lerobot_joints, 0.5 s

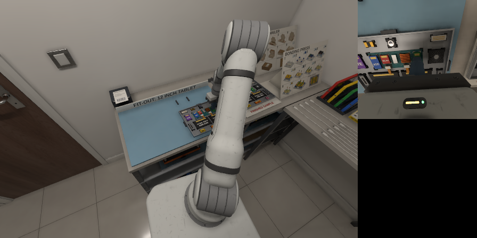R joints 29 39 104 0 37 -37, 525 -259 35, 0 0 -100, 13 -99 0, 0. Torso joints 492. Base. Head -17 52. Camera -4 128 697, 59 -18 -78, -29 -96 0
{"j1.pos": 29.1, "j2.pos": 38.7, "j3.pos": 104.2, "j4.pos": -0.1, "j5.pos": 37.3, "j6.pos": -36.7, "grip.pos": 0, "t1.pos": 491.7, "forward.pos": 0.0, "left.pos": 0.0, "turn_left.pos": 0.0, "pan.pos": -17.1, "tilt.pos": 51.5}

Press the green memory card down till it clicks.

{"j1.pos": 29.1, "j2.pos": 39.7, "j3.pos": 103.9, "j4.pos": -0.1, "j5.pos": 36.6, "j6.pos": -36.7, "grip.pos": 0, "t1.pos": 491.2, "forward.pos": 0.0, "left.pos": 0.0, "turn_left.pos": 0.0, "pan.pos": -17.1, "tilt.pos": 51.5}
